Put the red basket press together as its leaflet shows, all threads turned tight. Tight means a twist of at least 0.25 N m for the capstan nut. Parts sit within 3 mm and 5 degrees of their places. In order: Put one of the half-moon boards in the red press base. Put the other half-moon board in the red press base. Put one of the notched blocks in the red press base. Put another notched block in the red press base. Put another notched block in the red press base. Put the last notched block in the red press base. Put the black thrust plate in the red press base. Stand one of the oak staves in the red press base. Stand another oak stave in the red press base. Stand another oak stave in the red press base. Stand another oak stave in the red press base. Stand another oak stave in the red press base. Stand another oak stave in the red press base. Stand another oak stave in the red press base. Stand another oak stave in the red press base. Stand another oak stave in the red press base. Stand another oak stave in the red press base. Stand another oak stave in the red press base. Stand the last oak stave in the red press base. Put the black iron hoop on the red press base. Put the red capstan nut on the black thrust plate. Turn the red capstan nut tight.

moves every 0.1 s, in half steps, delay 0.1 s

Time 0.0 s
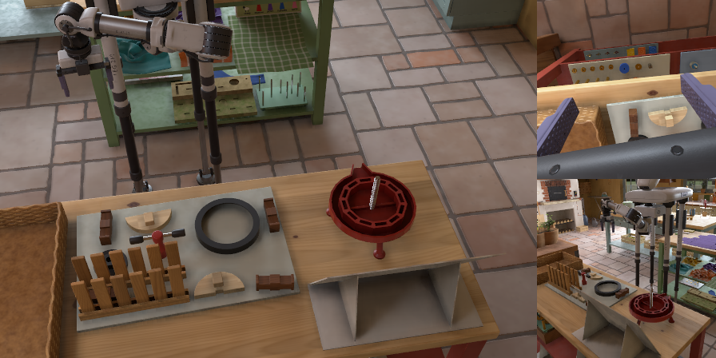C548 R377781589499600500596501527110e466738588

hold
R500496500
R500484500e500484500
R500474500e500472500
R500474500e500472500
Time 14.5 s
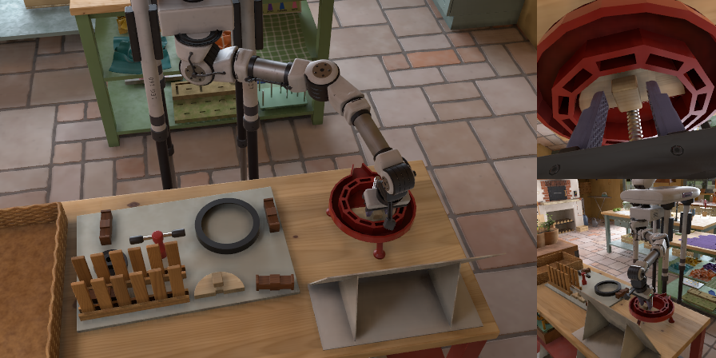C548 R577830521495594533401500484042e539764582

R434458474494500499513
R404474464489500498500
R387492457483498497500
R380504454482498499500
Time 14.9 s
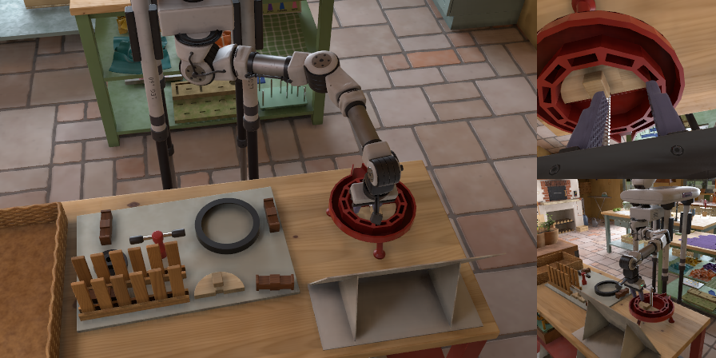C548 R561822515496596527401501484042e540758587

R379510453483498497500
R377514451483498497500
R377516451482498499500
R380516451482498499500
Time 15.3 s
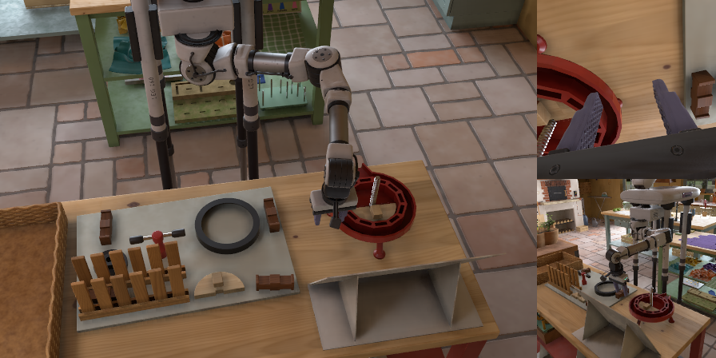C548 R536824505498599515402501482055e539758586

R380514451482498499500
R379514453482500499500
R379514453482500499500
R380514451482498499500
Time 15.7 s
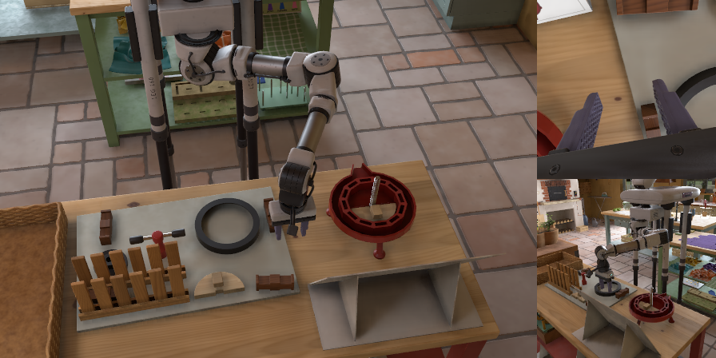C548 R511827495500600502402500482055e537759579

R380516451483498497500
R381518453482500496500e471514437
R385522455483500497500e468518436
R391530456484498499500
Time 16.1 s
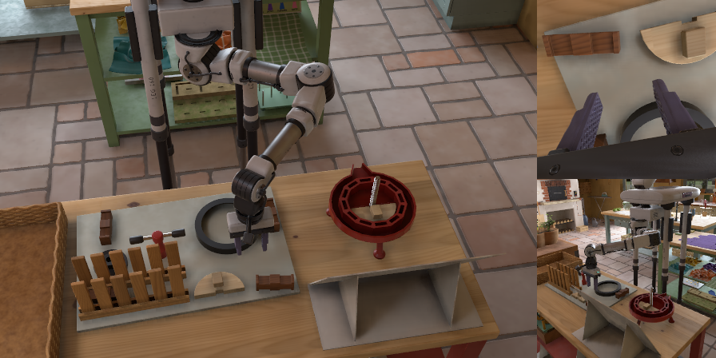C548 R485831485503599489402501481055e531761566

R411536466489498498500
R441540476493500500500
R472532488
R489516495
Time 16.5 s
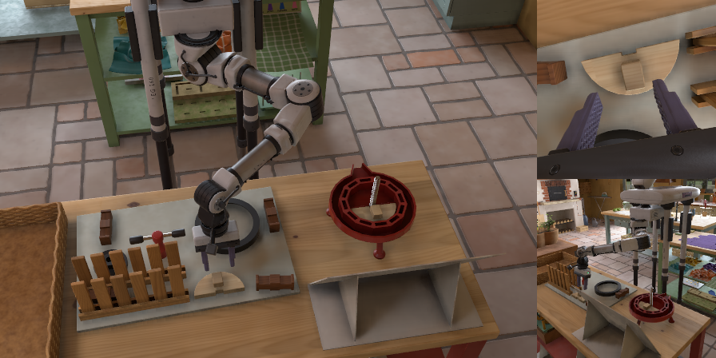C548 R469839479503598483402500480055e525765557

hold
hold
hold
R502518496
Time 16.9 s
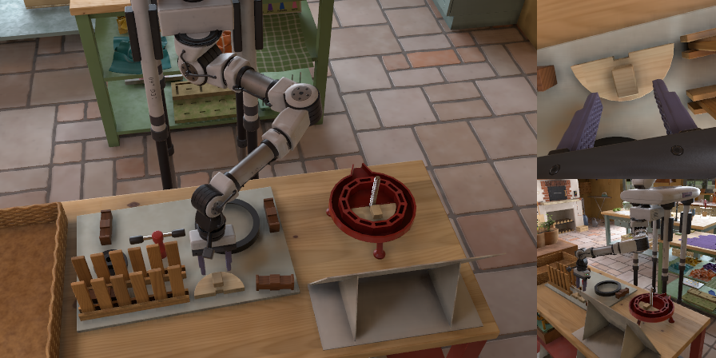C548 R468839478503598482402499480055e525765557

R502536493
R501544492
R501540492500500500460
R502524496499500498460
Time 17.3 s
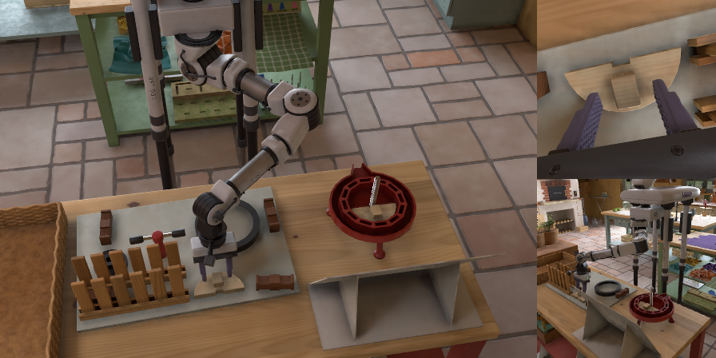C548 R469848477503598483402500480055e524769555

R500508500500500500460
hold
R500500500500500500460
R500500500500500500466
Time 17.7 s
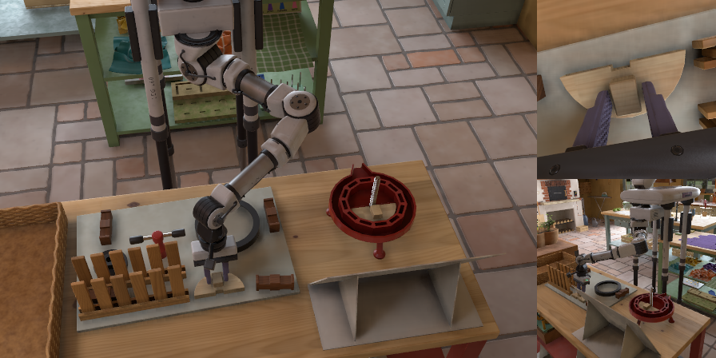C548 R469849477503598482402500480026e524770555

hold
hold
R500496500
R504476502
R510450507
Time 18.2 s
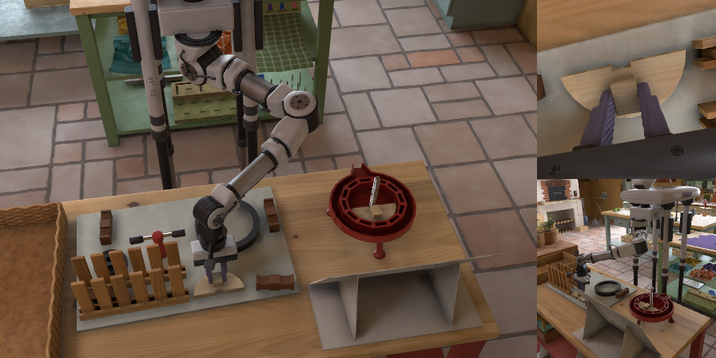C548 R469847477503598483402500480025e524769555

R534428522
R561418540
R582422554500502500500
R591430560
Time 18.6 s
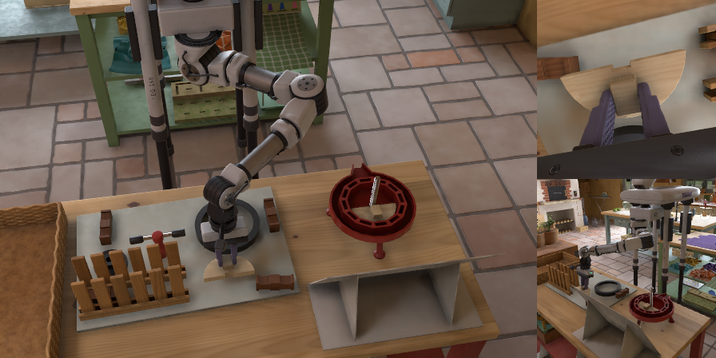C548 R480831484503598482402499481025e532760567

R596438564
R600442566502500499500
R601446567
R603446566
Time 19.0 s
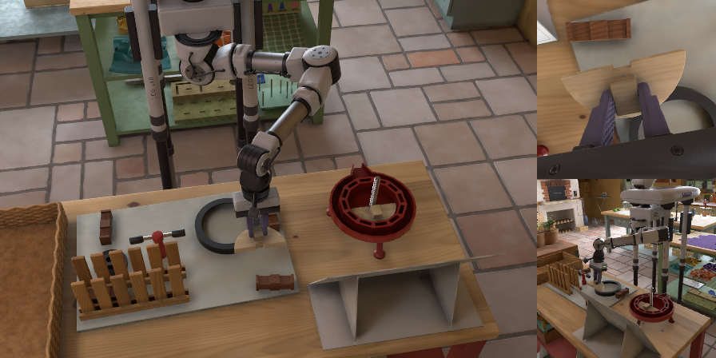C548 R501818497503598482402500481025e539753589

R602446564500502500500
R600446566
R600446566
R600446566502500499500
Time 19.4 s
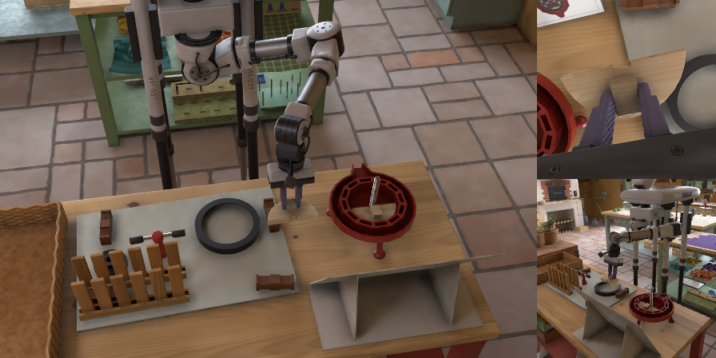C548 R522807511503598482402500482025e542750611

R602446564e495496575
R602446564
R602446564500502500500
R600446566
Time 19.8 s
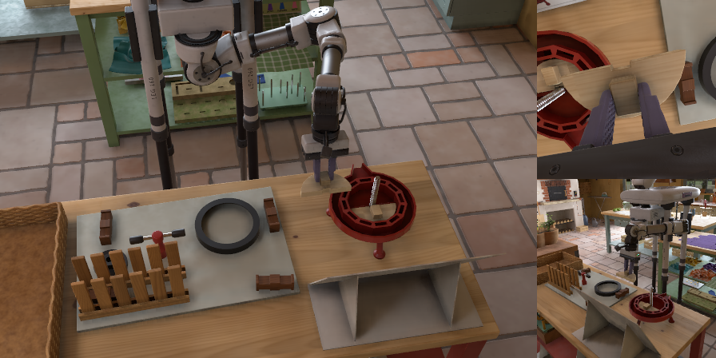C548 R544795525503598482401500483025e540749626

R603456566
R602470564502500499500
R592500559
R577532551
